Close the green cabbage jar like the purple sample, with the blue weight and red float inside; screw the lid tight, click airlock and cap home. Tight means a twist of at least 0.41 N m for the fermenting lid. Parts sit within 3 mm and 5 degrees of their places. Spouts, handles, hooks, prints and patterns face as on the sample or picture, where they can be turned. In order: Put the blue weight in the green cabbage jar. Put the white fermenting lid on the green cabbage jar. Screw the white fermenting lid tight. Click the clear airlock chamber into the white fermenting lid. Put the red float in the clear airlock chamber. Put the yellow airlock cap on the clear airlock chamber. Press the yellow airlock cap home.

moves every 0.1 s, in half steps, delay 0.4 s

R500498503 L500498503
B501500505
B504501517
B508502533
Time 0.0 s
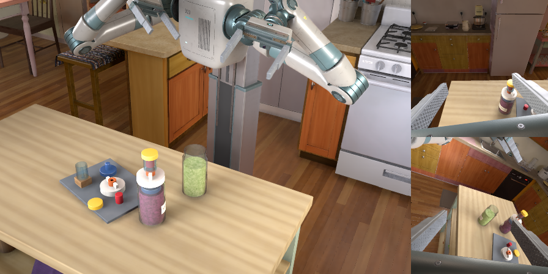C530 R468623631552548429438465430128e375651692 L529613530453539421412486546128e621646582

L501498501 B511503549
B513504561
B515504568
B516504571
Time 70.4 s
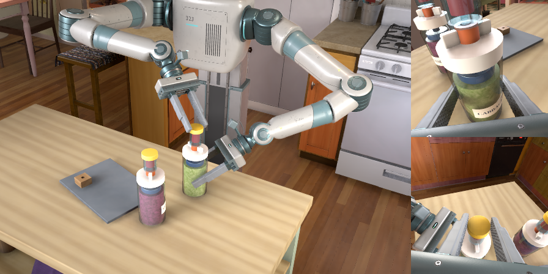C530 R498662535542560432415499447044e393612617 L492709536416547473470500595079e626650578

hold
R499506501499500499500
R499516501
R499524501
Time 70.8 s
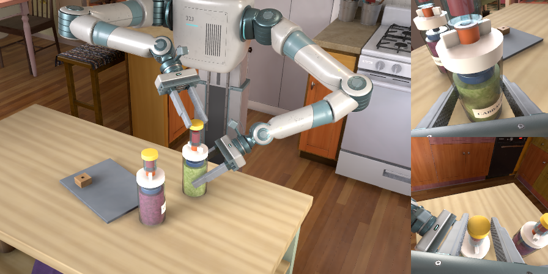C530 R498660535542560432415499447044e393610617 L492709536416547473470500595079e626650578

R499526501499500499500e499522499
hold
hold
hold
hold
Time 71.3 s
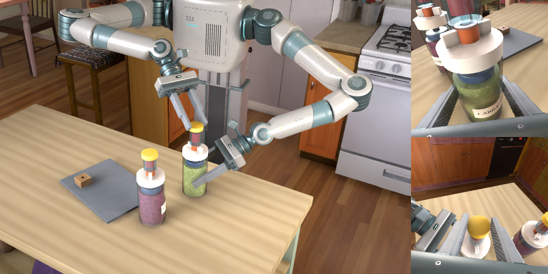C530 R498663535542559432415499447044e393613617 L492709536416547473470500595079e626650578

hold
R500512503
R500524503
R500536503499500499500
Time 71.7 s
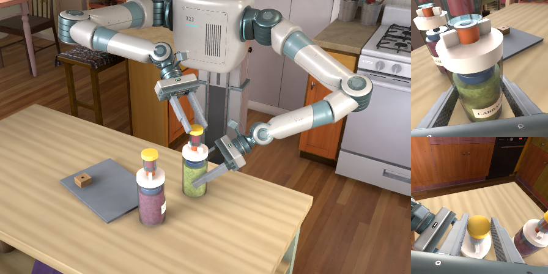C530 R498664535543559432415500447044e393614617 L492709536416547473470500595079e626650578

R499544504
R499548504
hold
hold
hold
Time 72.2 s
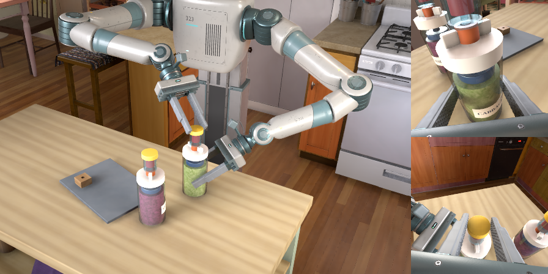C530 R498665535543557430415499447044e392617617 L492709536416547473470500595079e626650578

hold
R499542501
R499544501510502504522
hold
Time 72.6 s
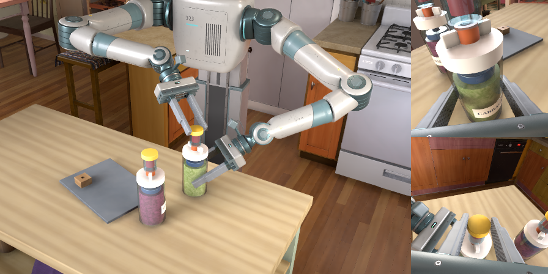C530 R498666535544555429415499447044e392620617 L492709536416547473470500595079e626650578

hold
hold
R497492506
R497480506
R499466504e504468499
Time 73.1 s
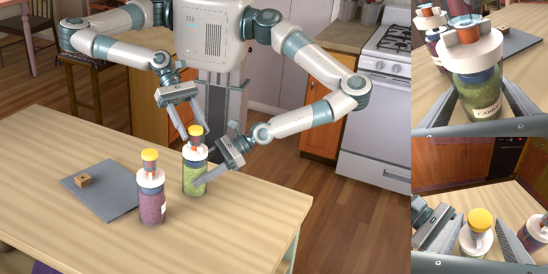C530 R498672535543559431415500447066e393621617 L492709536416547473470500595079e626650578

R500450503e503456500
R500442503e500448503
R497444506
R496450507
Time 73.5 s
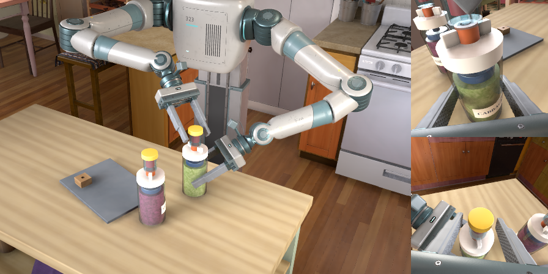C530 R498671535542559431415500447066e393619617 L492709536416547473470500595079e626650578

R496464507
hold
hold
R499496504500500500460
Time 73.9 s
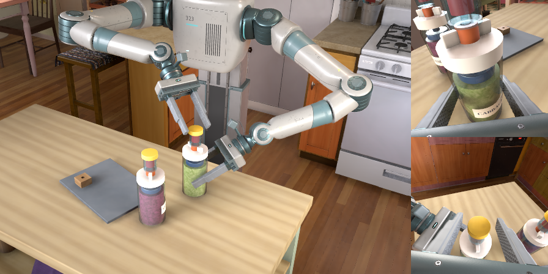C530 R498663535542559431415500447066e393612617 L492709536416547473470500595079e626650578

R500498503500500500460
R500498503500500500470
hold
hold
